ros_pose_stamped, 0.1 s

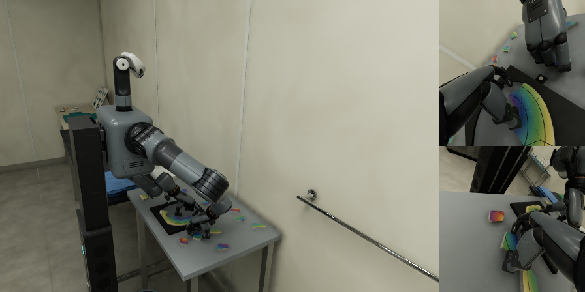R 293 -206 6, 0 0 -100, -55 84 0, 24, tips 17 18 108, 26 73 109, 6 44 72, -13 40 64. L 305 -61 29, 0 0 -100, -96 30 -1, 30, tips 17 -14 109, 27 -78 110, 6 -44 66, -13 -42 58. Base. Camera -241 -1179 854, 51 79 -34, 85 -53 4
right_pose: {position: {x: 0.2929, y: -0.2058, z: 0.0057}, orientation: {x: 0.286, y: -0.958, z: -0.001, w: 0.002}}
right_gripper: {position: 0.0238}
right_thumb: {thumb_x: 0.0170, thumb_y: 0.0182, thumb_z: 0.1078}
right_index: {index_x: 0.0264, index_y: 0.0733, index_z: 0.1090}
right_middle: {middle_x: 0.0056, middle_y: 0.0439, middle_z: 0.0716}
right_ring: {ring_x: -0.0132, ring_y: 0.0403, ring_z: 0.0637}
left_pose: {position: {x: 0.3054, y: -0.0614, z: 0.0286}, orientation: {x: -0.593, y: 0.805, z: -0.003, w: 0.001}}
left_gripper: {position: 0.0302}
left_thumb: {thumb_x: 0.0166, thumb_y: -0.0141, thumb_z: 0.1088}
left_index: {index_x: 0.0268, index_y: -0.0776, index_z: 0.1096}
left_middle: {middle_x: 0.0056, middle_y: -0.0440, middle_z: 0.0660}
left_ring: {ring_x: -0.0135, ring_y: -0.0423, ring_z: 0.0584}
base: {forward: 0.0000, left: 0.0000, turn_left: 0.000}

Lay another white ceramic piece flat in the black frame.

right_pose: {position: {x: 0.2931, y: -0.2059, z: 0.0052}, orientation: {x: 0.288, y: -0.957, z: -0.001, w: 0.002}}
right_gripper: {position: 0.0090}
right_thumb: {thumb_x: 0.0180, thumb_y: 0.0247, thumb_z: 0.1068}
right_index: {index_x: 0.0264, index_y: 0.0668, index_z: 0.1070}
right_middle: {middle_x: 0.0056, middle_y: 0.0439, middle_z: 0.0700}
right_ring: {ring_x: -0.0132, ring_y: 0.0413, ring_z: 0.0623}
left_pose: {position: {x: 0.3352, y: -0.0754, z: 0.0369}, orientation: {x: -0.561, y: 0.828, z: -0.003, w: 0.001}}
left_gripper: {position: 0.0296}
left_thumb: {thumb_x: 0.0173, thumb_y: -0.0150, thumb_z: 0.1080}
left_index: {index_x: 0.0264, index_y: -0.0769, index_z: 0.1097}
left_middle: {middle_x: 0.0056, middle_y: -0.0442, middle_z: 0.0720}
left_ring: {ring_x: -0.0135, ring_y: -0.0407, ring_z: 0.0650}
